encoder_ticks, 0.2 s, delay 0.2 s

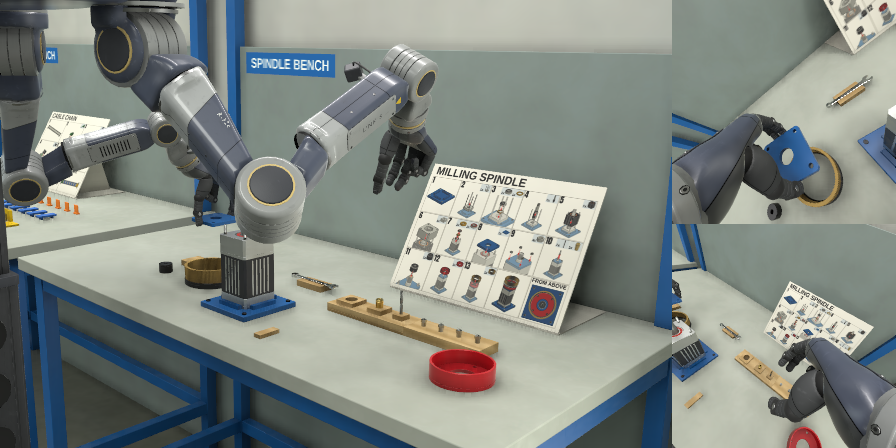R joints 75 53 -53 92 76 -90 -9, 465 -351 1151, -9 33 -94, 97 26 0, 49, tips 15 15 124, 24 79 125, 6 79 125, -10 40 66, -21 40 60. L joints 58 31 -80 102 13 -73 30, 503 183 1001, 1 0 -100, -100 0 -1, 75, tips 15 -4 124, 23 -94 126, 6 -94 125, -10 -42 56, -22 -41 51. Torso joints 751. Base. Camera -550 -1220 1382, 70 68 -22, 70 -71 1
2907,2647,1448,3094,2916,1028,1949,49,15,15,124,24,79,125,6,79,125,-10,40,66,-21,40,60,2707,2397,1139,3209,2194,1219,2392,75,15,-4,124,23,-94,126,6,-94,125,-10,-42,56,-22,-41,51,751,0,0,2048

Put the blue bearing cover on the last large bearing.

2907,2646,1447,3094,2916,1028,1948,49,15,15,124,24,79,125,6,78,125,-10,40,66,-22,40,60,2498,2434,1187,3286,2145,1052,2553,60,15,-20,124,24,-86,126,6,-86,125,-11,-42,56,-21,-41,52,752,0,0,2048
